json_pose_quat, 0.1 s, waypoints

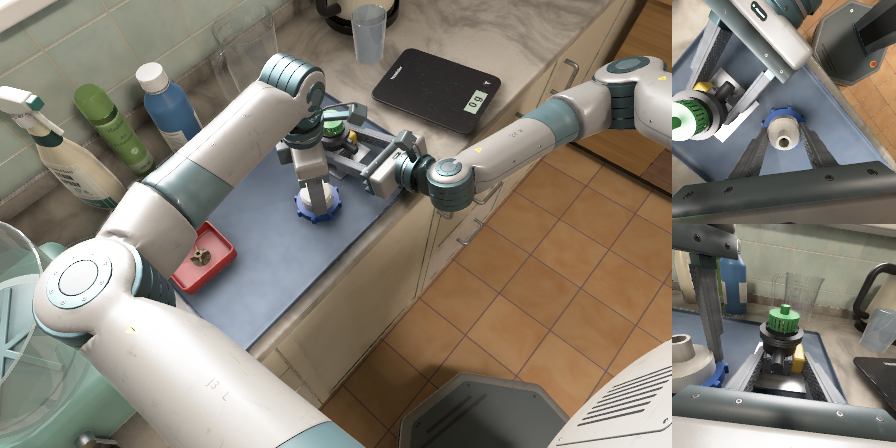R 707 -29 973, 93 23 -30, 24 -97 0, 66. L 629 78 986, 0 0 -100, -93 38 0, 57. Base. Camera 217 255 1650, 44 -22 -87, -57 -82 -8
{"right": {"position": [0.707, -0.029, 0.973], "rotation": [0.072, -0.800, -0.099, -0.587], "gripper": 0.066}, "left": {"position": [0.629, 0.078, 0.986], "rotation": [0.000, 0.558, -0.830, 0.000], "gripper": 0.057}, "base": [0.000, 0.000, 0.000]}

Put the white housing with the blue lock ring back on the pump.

{"right": {"position": [0.707, -0.030, 0.974], "rotation": [0.076, -0.802, -0.105, -0.583], "gripper": 0.056}, "left": {"position": [0.629, 0.078, 1.003], "rotation": [-0.002, 0.562, -0.827, 0.000], "gripper": 0.047}}
